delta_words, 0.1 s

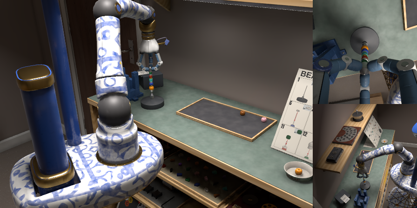R -54 520 1498, 0 100 0, -5 0 -100, 12, tips 0 -14 132, 11 7 132, -14 8 132. Base. Camera 694, -2 42 91, 100 5 0

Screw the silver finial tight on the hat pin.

R left 1 near 1 ccw 1t500499500m499500501 B500500500
